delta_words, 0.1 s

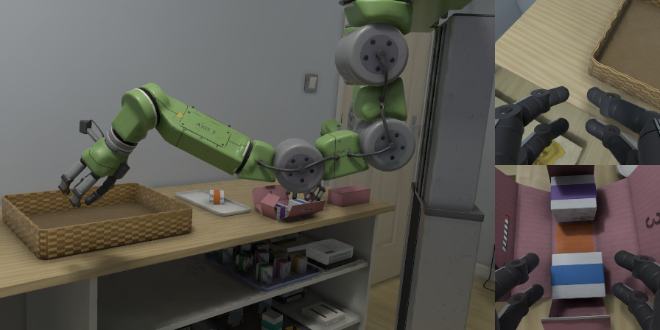R 209 385 1593, -40 86 -32, -61 1 79, 74, tips 19 -45 146, 18 45 147, -18 45 147, -18 -45 147. L -334 257 961, -59 77 25, 40 0 92, 17, tips 18 17 147, 18 -16 147, -18 -16 147, -18 17 146. Base. Camera 1242, 1 18 98, 100 -6 0

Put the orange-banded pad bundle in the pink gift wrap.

R left 4 up 24 near 2 tipaway 0 close 1t500500500i500500500r500499500 L right 0 tipaway 0t500500500i500500500m500500500r500500500 B500500500
